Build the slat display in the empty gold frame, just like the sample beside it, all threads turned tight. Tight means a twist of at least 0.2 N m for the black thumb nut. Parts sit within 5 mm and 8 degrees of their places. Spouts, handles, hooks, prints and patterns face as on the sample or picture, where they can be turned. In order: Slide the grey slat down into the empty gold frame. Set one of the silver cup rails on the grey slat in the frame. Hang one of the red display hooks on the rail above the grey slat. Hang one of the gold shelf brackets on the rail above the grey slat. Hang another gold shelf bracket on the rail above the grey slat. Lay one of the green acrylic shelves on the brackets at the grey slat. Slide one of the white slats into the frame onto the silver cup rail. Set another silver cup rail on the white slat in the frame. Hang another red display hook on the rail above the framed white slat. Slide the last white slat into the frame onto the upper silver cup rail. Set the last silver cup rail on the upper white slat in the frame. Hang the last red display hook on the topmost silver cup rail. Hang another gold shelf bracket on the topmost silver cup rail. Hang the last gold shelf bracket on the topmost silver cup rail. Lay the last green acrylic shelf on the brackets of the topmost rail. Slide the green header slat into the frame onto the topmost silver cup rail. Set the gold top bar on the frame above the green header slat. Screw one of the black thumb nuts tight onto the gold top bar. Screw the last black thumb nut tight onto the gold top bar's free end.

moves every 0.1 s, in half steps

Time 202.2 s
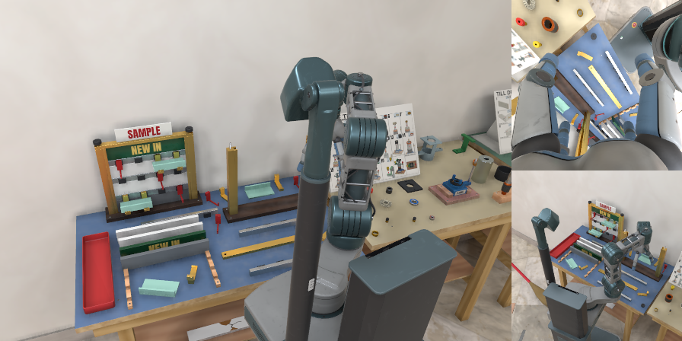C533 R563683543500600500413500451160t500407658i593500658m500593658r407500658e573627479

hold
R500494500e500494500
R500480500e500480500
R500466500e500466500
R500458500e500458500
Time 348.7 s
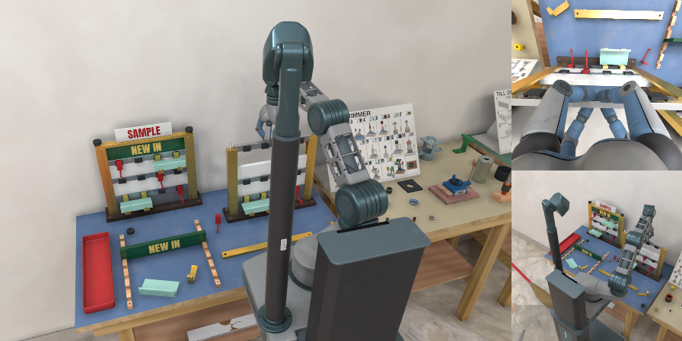C533 R524696593500600500409500542020t500484652i513500651m500523655r478500655e560639532

Ri477502482m497466477r534503476
Ri477502482m497466477r534503476
R500504500i477502482m497466477r534503476
R500514500i477502482m497466477r534503476
R502532499i477502482m497466477r534503476
R501552497t499509495i477502483m497466477r534503476
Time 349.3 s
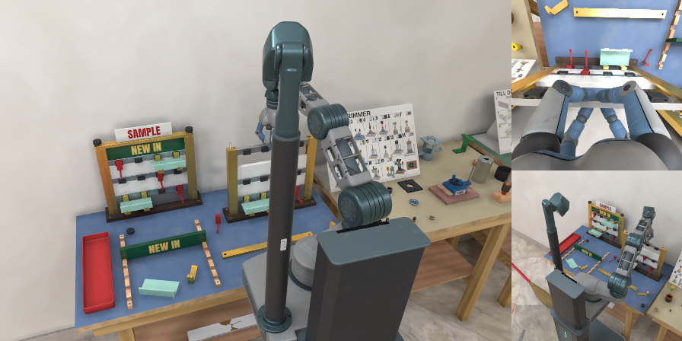C533 R524701593500600500409500542020t500484652i513500651m500523655r478500655e560643532

R499558498t499509495i477502483m497466477r534503476
R499554498t499509495i477502483m497466477r534503476
R500540500t499509495i477502482m497466477r534503476
R502524499t499509495i477502482m497466477r534503476
R500510500t499509495i477502482m497466477r534503476
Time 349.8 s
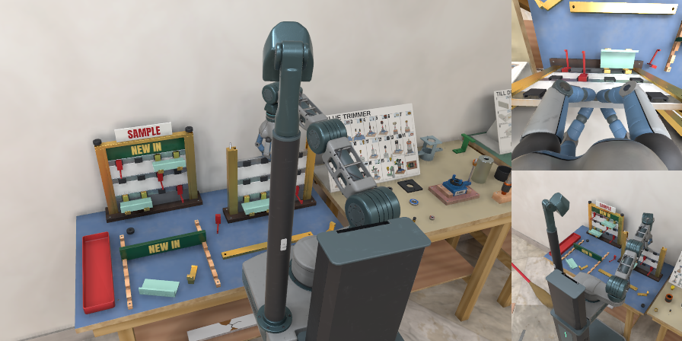C533 R524712593500600500409500542019t500484652i513500651m500523655r478500655e560656532

Rt499509495i477502483m497466477r534503476
Rt499509495i477502482m497465477r534503475
Rt499509495i477502482m496465477r535503475
Rt499509495i477502482m496465477r535503475
Rt499509495i477502482m496465477r535503475
R499500498t500505497i487501491m498479489r521502488
Rt500501500i499500499m500498499r502500499
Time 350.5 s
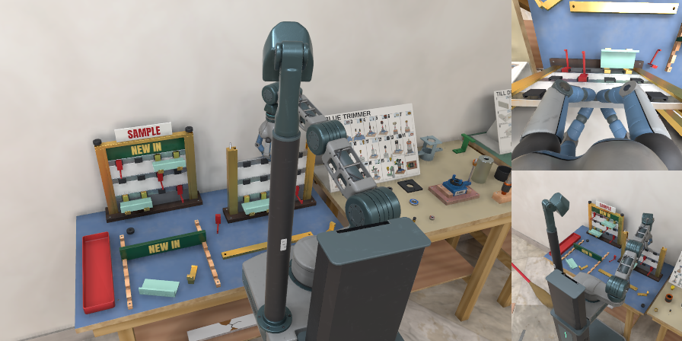C533 R524712593500600500409500542020t500484652i513500651m500523655r478500655e560657532

Rt500498500i502500500m500502500r498500500
Rt500496501i504500501m500504500r497500500
Rt500490501i513500502m500507500r493500500
Rt500484504i520500505m500510501r490500501
Rt500480505i526500507m500511501r488500502
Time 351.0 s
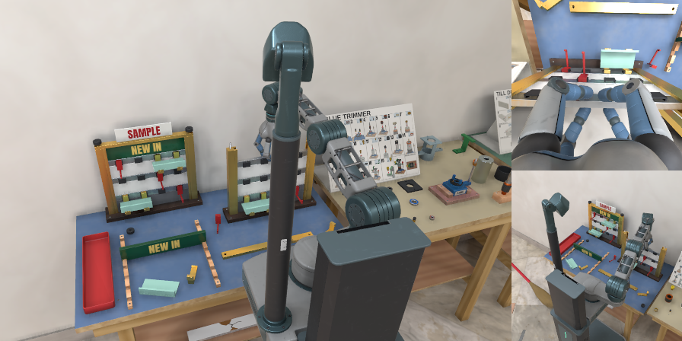C533 R524712593500600500409500542033t500478652i516500650m500530656r471500656e560656532

Rt500480506i528500508m500506501r493500502
Rt500488503i523500506m500501501r498500501
Rt500500501i504500502
Rt500505500i495500500
Ri491500499
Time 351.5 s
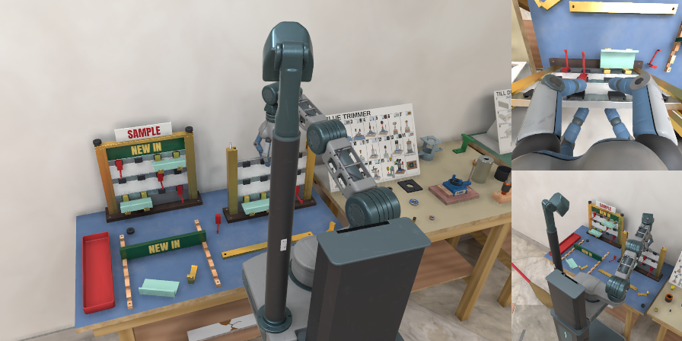C533 R524712593500600500409500542052t500464658i539500658m500535657r465500657e560656532

hold
R500492500
R500476500
R494460487
R484446463500502500500
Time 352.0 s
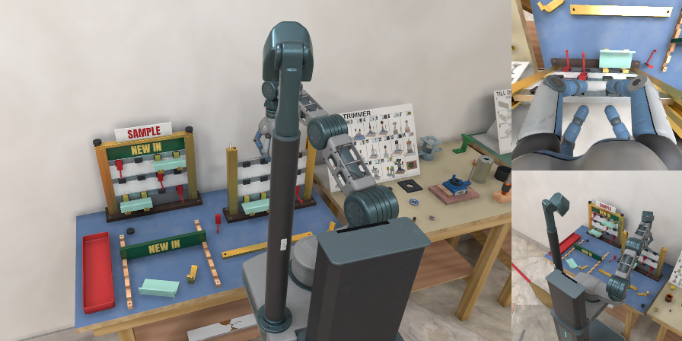C533 R523706591500600500409500542050t500465658i535500658m500535657r465500657e560651531

R472438440t500512500i489500500m500489500r510500500
R461438423500504500500i488500500m500488500r511500500
R451454415t500506500i489500500r511500501
R446480414497506499500t500504499r505500500
R441510421497512499500t500503499i497500499m500498499r502500499e480482449
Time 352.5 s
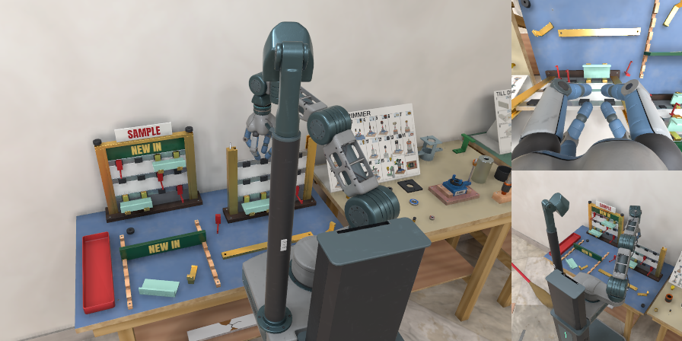C533 R510695570500600500411500546029t500476658i523500658m500523657r476500658e558639518

R441542433500520500500t500508497i492500496m500493496r506500496e474484455
R446560444500528500500t500501500i499500500m500499500r501500500e480492468
R452558454500534500500i501500501m500501501
R457562466500534500500m500503502
R452576473500530500500
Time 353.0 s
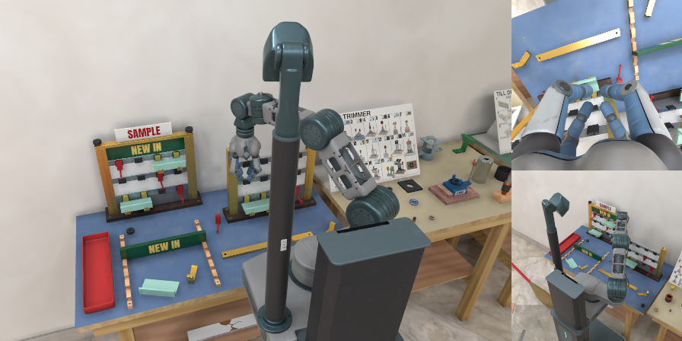C533 R497711558500600500427500568025t500478657i522500658m500522657r477500657e552638510

R448592481498524501500i501500500
R448600488498518501500
R448600492501512502500e457550515
R449602494501508502500e456558516
R450602496501506502500
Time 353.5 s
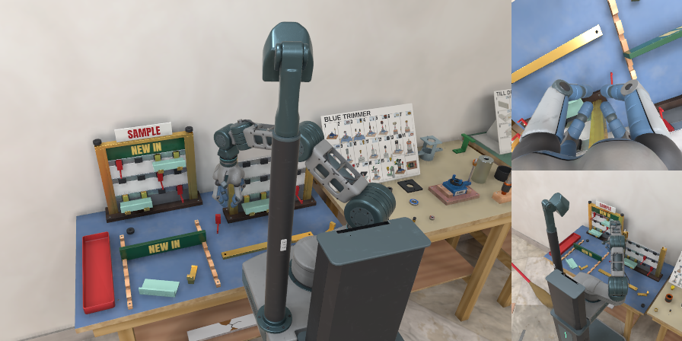C533 R483738555501600500437501578026t500478657i522500657m500522657r477500657e540650514

R452600499501506502500
R456592502501504502500
R463576502501504502500
R472556501
R483536499e484530505
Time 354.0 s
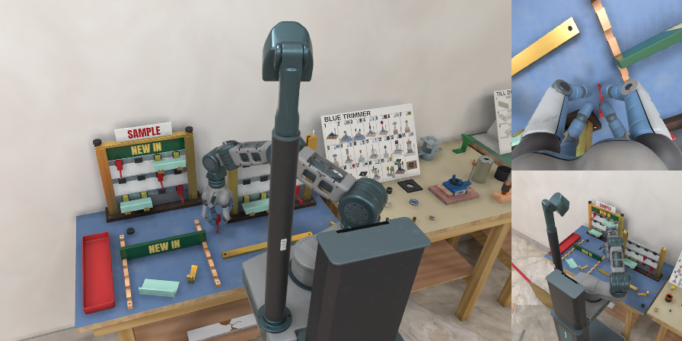C533 R474757555500600500440500580026t500478657i523500657m500522657r477500657e530663520

R491520501
R496508500
hold
hold
hold
hold
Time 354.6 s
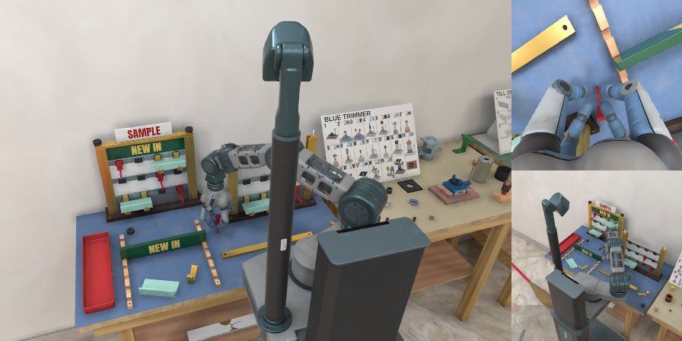C533 R472760555500600500440500580026t500478657i523500657m500522657r477500657e529665520

R500514500
R500528500
R500536500
R500538500
R499532498500498500500
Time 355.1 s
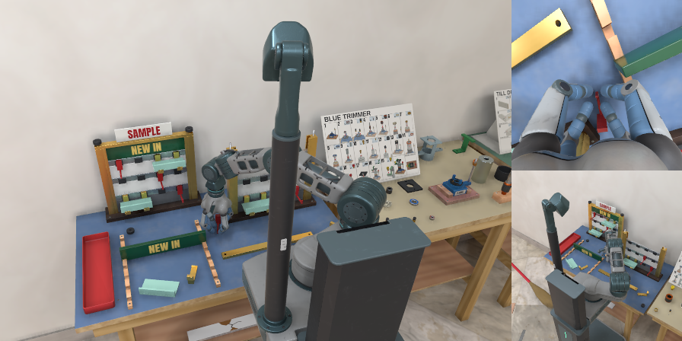C533 R472768555500600500440500580026t500478657i523500657m500522657r477500657e527669521

R499522498
R500510500
hold
hold
Rt500505500i495500500m500495500r505500500
hold
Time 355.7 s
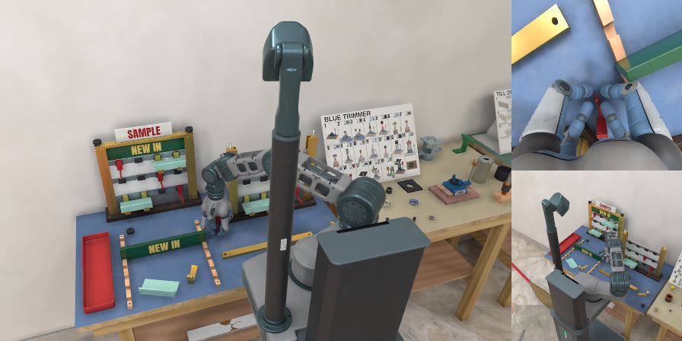C533 R472770554500600500439500580026t500478657i522500657m500522657r477500657e527670521

Rt500505500i495500500r505500500
Rt500505500i495500500m500495500r505500500
Rt500505500i495500500m500495500r505500500
Rt500505500i495500500m500495500r505500500
Rt500505500i495500500m500495500r505500500
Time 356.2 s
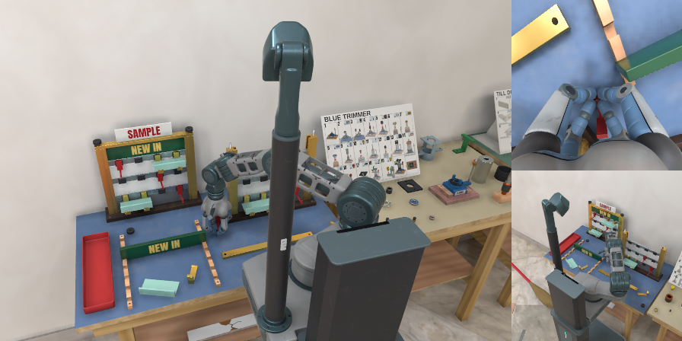C533 R472770554500600500439500580010t500486657i515500658m500515657r485500658e527670521

Rt500505500i495500500m500495500r505500500
Rt500501500i495500500m500499500r503500500
Rt500502499i498500499m500498499r502500499
Rt500506496i491500495m500490495r510500495
Rt500512493i484500490m500483490r517500490
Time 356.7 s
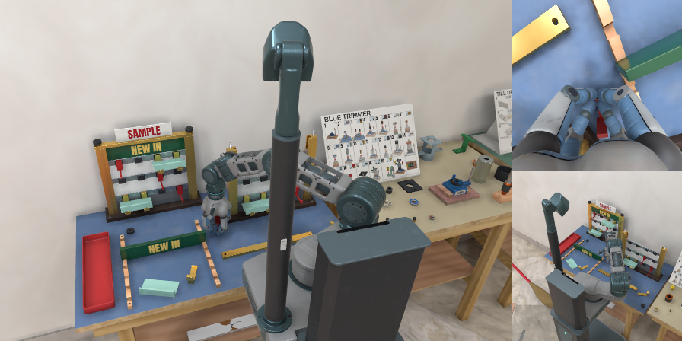C533 R472770554500600500439500580005t500489658i512500658m500513658r488500658e527670521

Rt500514492i480500487m500479487r521500487
Ri481500488
Rt500508496i487500493m500485492r514500492
hold
hold
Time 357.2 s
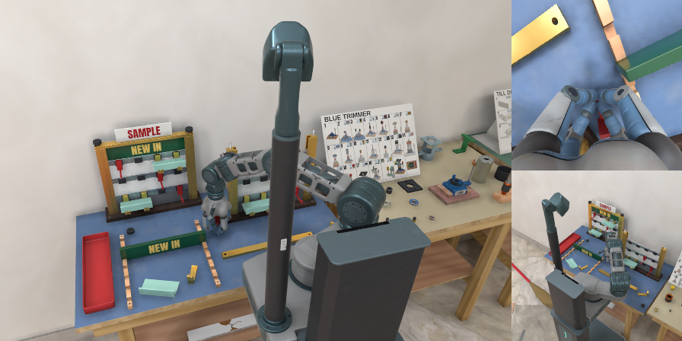C533 R472770554500600500439500580003t500490657i511500657m500512658r488500657e527670521

R502484499
R504466500
R514438496498496501500e525468487
R525418491496494500500
R531402490496492500500i486500492m500484491r515500492
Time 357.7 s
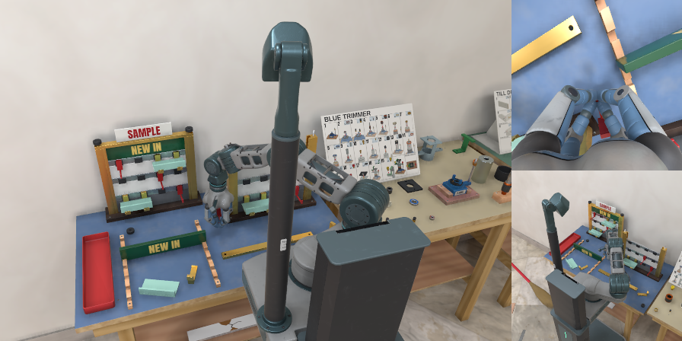C533 R475758554499600499438500578003t500490657i511500657m500512658r488500657e531663519

R533398489496492500500t500510495i484500491m500482490r517500490
R536398489496492500500t500511494i482500489m500480488r519500489
R538398493496490500500t500512493i481500488m500479487r520500488e545448481
R539398499496490500500e546456483
R542400502496490500500t500511494
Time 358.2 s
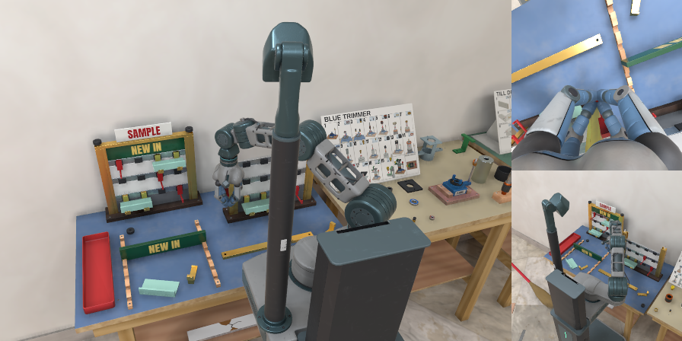C533 R485731551498600496432502573003t500491657i510500657m500512658r489500657e543648513

R546402509494490501500
R550410520494488501500
R558428539494488501500
R559450553494488501500
R551472555494488501500
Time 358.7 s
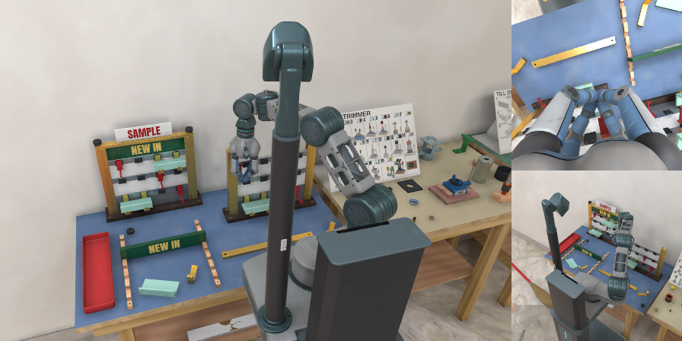C533 R497711557497600492425503566003t500490657i510500657m500512658r489500657e554639518

R540486548496490500500
R525498532498494501500
R513504518498498501500
R507504507
R502502503500498500500
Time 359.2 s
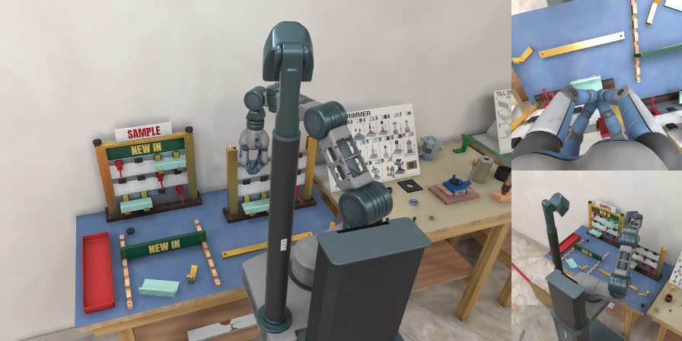C533 R505709566496599489421504561003t500490657i510500657m500512658r489500657e556638524

hold
hold
hold
R501502502499504506500
R502504503497506511500
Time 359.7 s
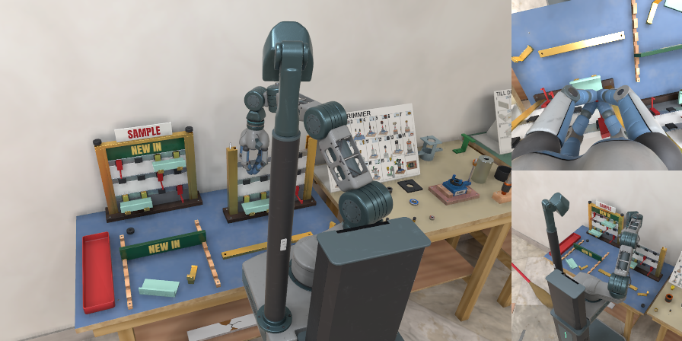C533 R505709566495599489421503561003t500490657i510500657m500512658r489500657e557638524

R501506506497506511500
R499504506498504508500i481501489m499479487r520501488
R497506502i481501489m499479487r520501488
R499508503i481501489m499479487r520501488
R501512502501500502500i481501488m499479487r520501488
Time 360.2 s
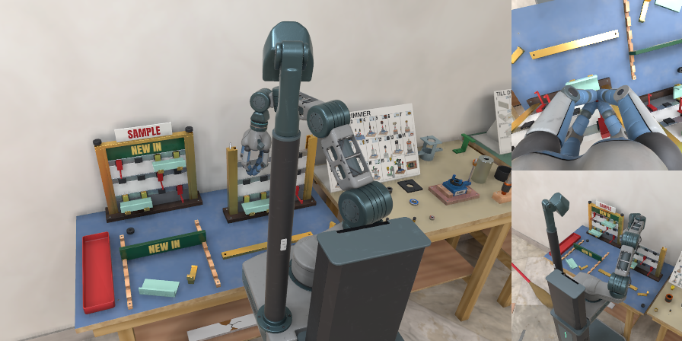C533 R505710567488599487423499564003t500490657i511500657m500512658r489500657e558637525

R502512499504500502500i481501488m499479487r520501488
R501512497506500501500i481501488m499478486r520501488
R499512498506500501500t500509496i485501491m499481489r517501490
R499512498507500503500t500507497i487502493m499484491r514502492
R502510499507500503500i487502493m499484491r514502492e506510480
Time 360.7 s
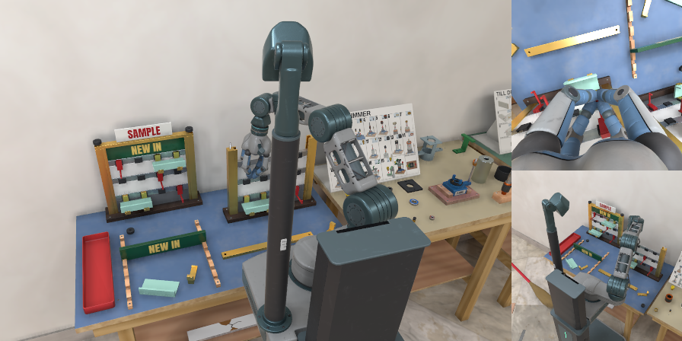C533 R505714567487599492423495564003t500490657i511500657m500512658r489500657e560639520

R502510499507500503500i487502492m499484490r514502492e506512480
R500510500506500501500i487502493m499484491r515502492
Ri487502493m499484491r515502492
Ri487502493m499484491r515502492
Ri487502492m499484490r514502492
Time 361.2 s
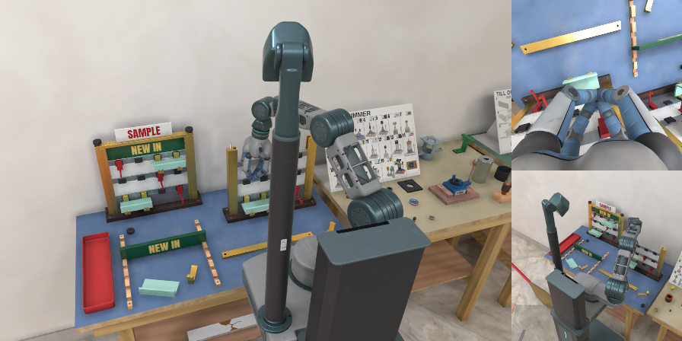C533 R505716567486599495423492563003t500490657i511500657m500512658r488500657e560641517

Ri487502492m499484490r515502492
Rt500506497i490501494m499488493r511501494
Rt500502499i497500498m500496498r504500498
Rt500499500i501500500m500501500r499500500
Rt500497500i503500500m500503500r497500500
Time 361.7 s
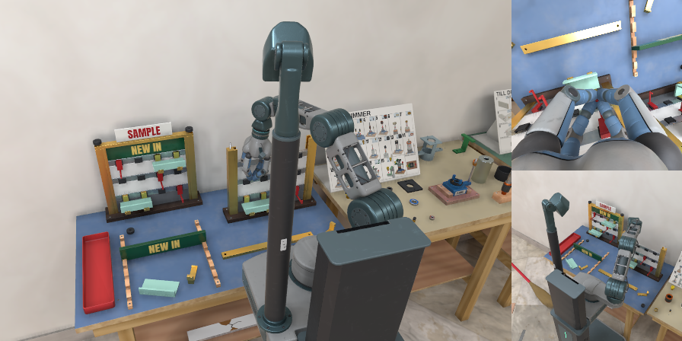C533 R505716567486599495423492563004t500489658i511500657m500513658r488500658e560641517

Rt500495500i505500500m500505500r495500500
Rt500492500i507500500m500508500r492500500
Rm500505500r494500500
Rr497500500
hold
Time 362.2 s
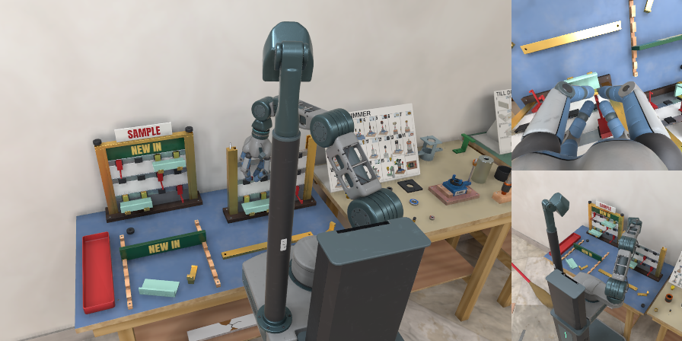C533 R505716567486599495423492563021t500480658i520500658m500520658r480500658e560641517

hold
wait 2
R501486494
R503472486501496502500
R506468468503482501500
R505476447504464500500t500495500i505500500m500505500r495500500
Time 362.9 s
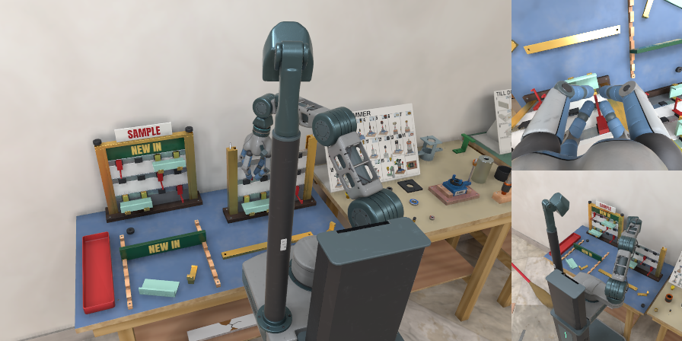C533 R505712565485599495422491561021t500480658i520500658m500520658r480500658e562638514

R491492433507444500500t500487500i513500500m500513500r487500500
R477510425509428499500
R464528428509422499500
R454538434507420500500e475496475
R448544440507418500500e470486493
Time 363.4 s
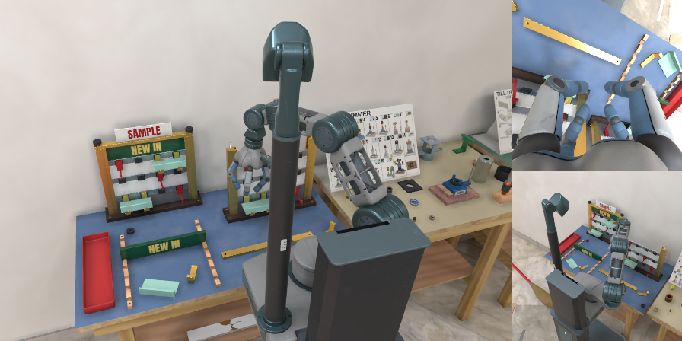C533 R500714547488599495401489507045t500468658i532500658m500532658r468500658e559636503

R444546445507418500500e464486503
R445548447507418500500e459490509
R444550445506418501500e454498510
R443550446506418501500
R443550446506418501500
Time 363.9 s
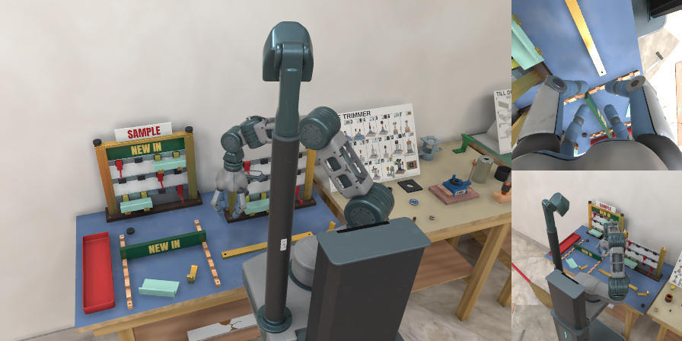C533 R486727532492599493424490436047t500467658i533500658m500533658r467500658e547635505

R443550446505418504500
R443550446503418505500
R443550446502418503500
R443550446504418502500
R444550448502420503500
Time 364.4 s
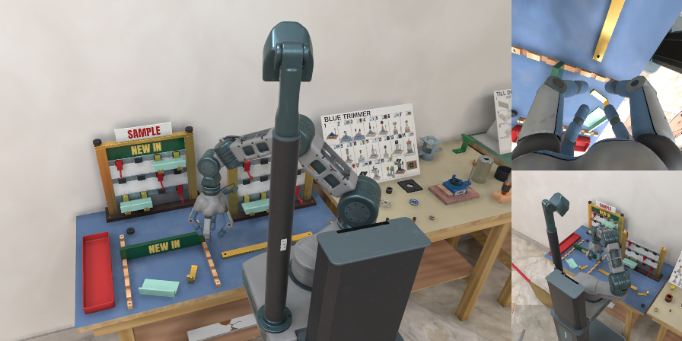C533 R470740518496600492490491401047t500467658i533500658m500533658r467500658e532642505

R448550450500422504500
R455548458500430504500
R461544463500440504500
R470538471500452504500
R481534481499462503500
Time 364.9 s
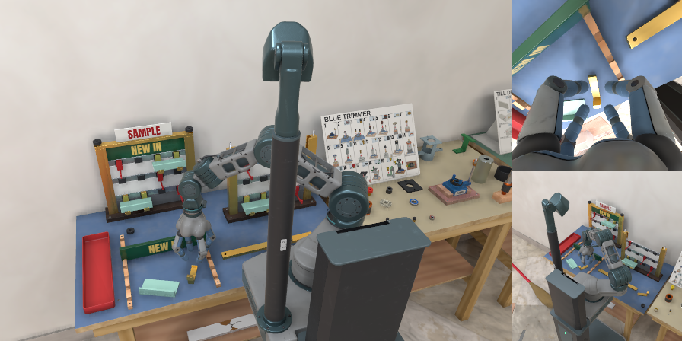C533 R457754506499600491556493417047t500467658i533500658m500533658r467500658e518650505

R489524490501476502500
R494516494501488502500
R499508498501494502500e502508496
R500504500
hold
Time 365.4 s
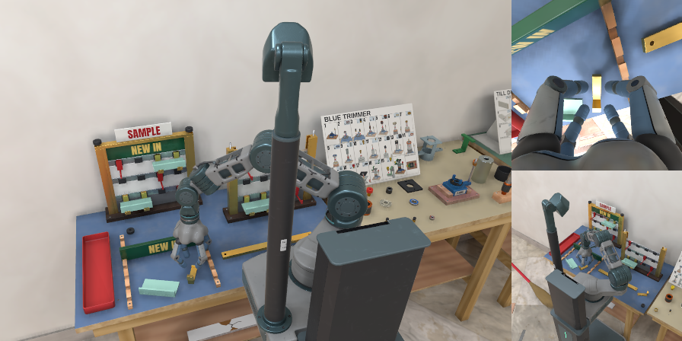C533 R455758504499600491566494425047t500467658i533500658m500533658r467500658e515653504

hold
hold
hold
R500510500
R500522500
R500532500
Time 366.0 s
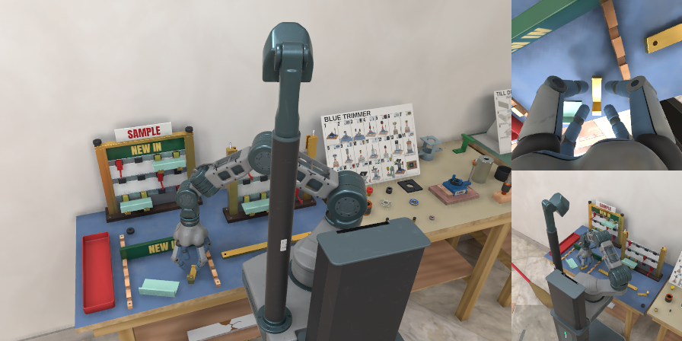C533 R455761504499600491566494425047t500467658i533500658m500533658r467500658e515654504

R500540500
R498540501
R498536501
R501524502
R501516502
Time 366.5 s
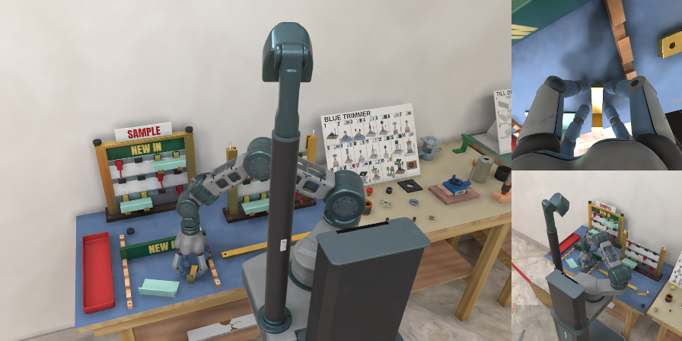C533 R455770505499600491566494425047t500467658i533500658m500533658r467500658e511659505

hold
hold
R502504499i501500500
Rt500506500i494500500m500493500r507500500
Rt500512500i488500500m500487500r513500500
Rt500512500m500487500r513500500
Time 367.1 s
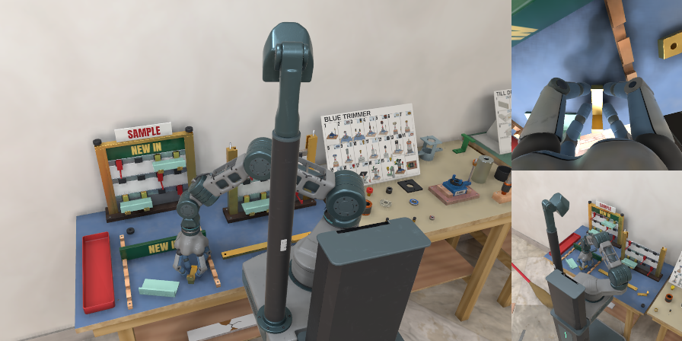C533 R455770505499600492566494425037t500472658i528500657m500528658r472500658e511659505

Rt500503499i496500499m500495498r505500498
Rt500507496i488500494m500489494r511500494
Rt500513492i479500488m500482489r517500489
Rt500515492i477500487m500481489r519500489
Ri478500488m500484491r516500491
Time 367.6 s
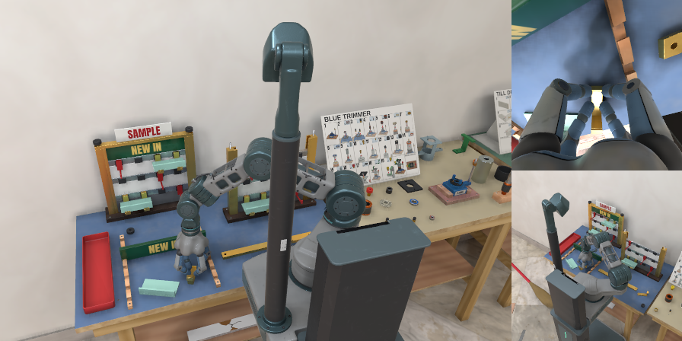C533 R455771505499600491566494425024t500477656i524500656m500520655r481500655e511659505

Rt500512494i479500489
Ri479499489
Ri479499489r516499491
R500498500
R500486500
R503470501500504500500
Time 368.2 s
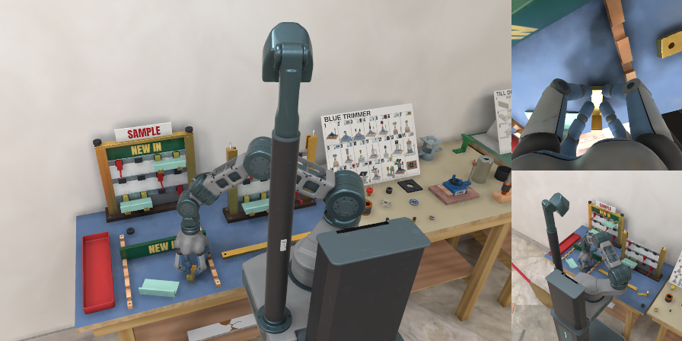C533 R455770505499600491566494425024t500477656i524500656m500520655r480500655e511659505

R513460509499516498500i479499489m501484492r516499492e526476500
R527454521501532497500i479499489m501484492r516499492e538472500
R549446537501550494500i479499489m501484492r516499492
R567436547503564493500i479498489m501484492r516498492
R578428557503574493500i478498489m501484492r516498492
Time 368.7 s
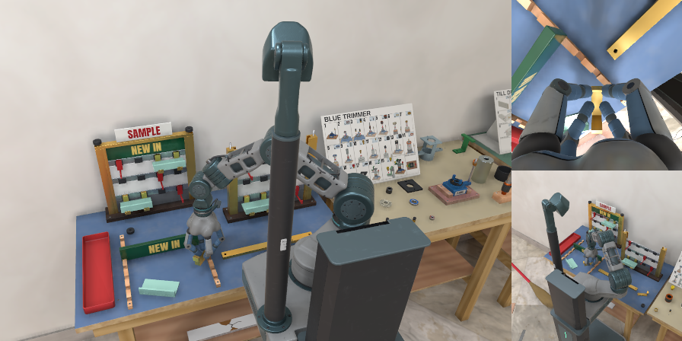C533 R467754513499600493529493405024t500477656i524500656m500520656r481500655e523649505

R583426561503580493500i478498488m501484492r516498492
R583426561503582493500i478498488m501484492r516498492
R584424563503580493500i478498488m501484492r516498492
R586424562501580494500i478498488m502484492r516498492
R586426562502582496500i478498488m502484492r515498492
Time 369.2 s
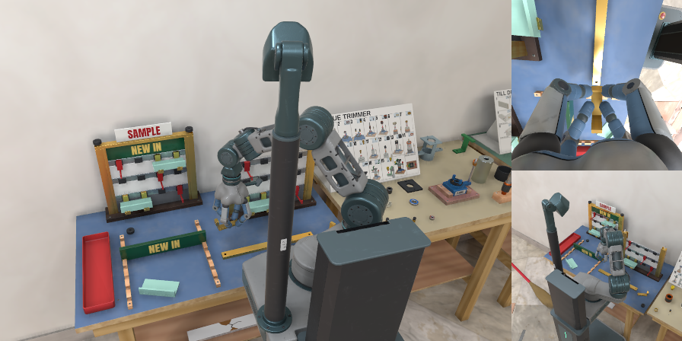C533 R490734529499600496456496410024t500477656i523500656m500520656r481500655e545634504

R584426563502582496500i478498488m502485492r515498492
R584424563502580496500i478497488m502485492r515497492
R585426565502580496500i478497488m502485492r515497492
R585428565502582496500i478497488m502485492r515497492
R583436573503580498500t500513494i478497488m502485492r515497492
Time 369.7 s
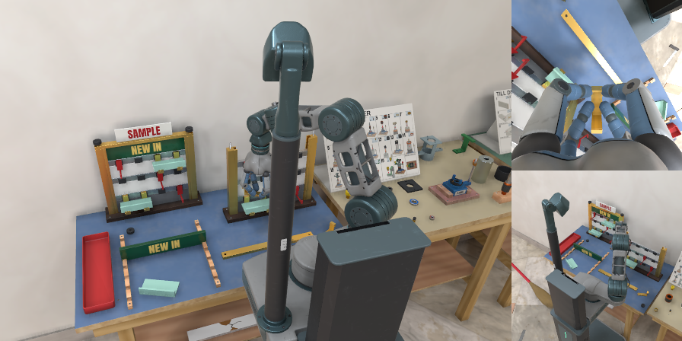C533 R512715546499600499406499465024t500477656i523500656m500520656r480500655e562626501

R582448581503578498500i478497488m502485492r515497492
R579464588502574499500i478497488m502485492r515497492e525508517
R572478592503568501500i478497488m502485492r515497492
R562492588503558501500i478497488m502485492r515497492
R548502581503546501500i478497488m502485492r515497492
